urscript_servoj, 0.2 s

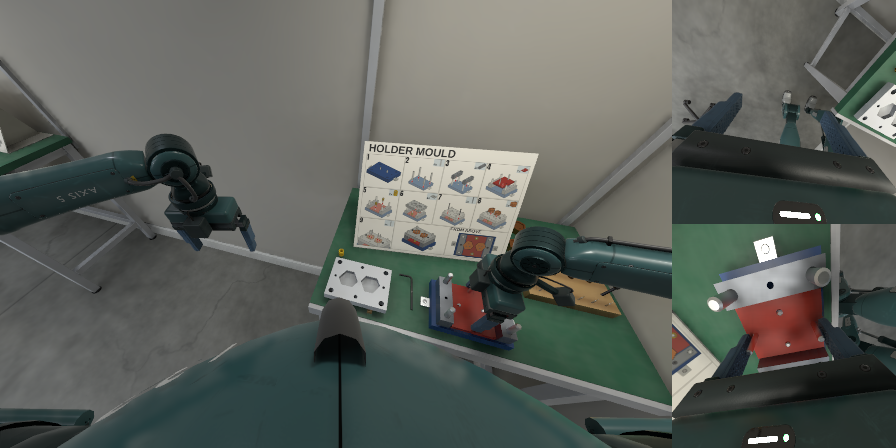R joints 80 76 -109 126 71 -68 159, 318 -312 54, 0 1 -100, -96 26 0, 92. L joints 80 60 -85 117 -96 89 -123, 400 248 161, 0 0 -100, 0 -100 0, 110. Torso joints 426. Base. Camera 108 1 553, 67 1 -74, 1 -100 0
servoj([1.3995, 1.3323, -1.9110, 2.1946, 1.2316, -1.1824, 2.7713]) # right
rq_move(42) # right
servoj([1.3975, 1.0498, -1.4761, 2.0458, -1.6728, 1.5605, -2.1490]) # left
rq_move(0) # left
set_torso([0.426])
set_base([0.000, 0.000, 0.0000])

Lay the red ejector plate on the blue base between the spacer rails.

servoj([1.3955, 1.3331, -1.9118, 2.1955, 1.2273, -1.1796, 2.7729]) # right
rq_move(14) # right
set_base([0.000, 0.000, -0.0001])
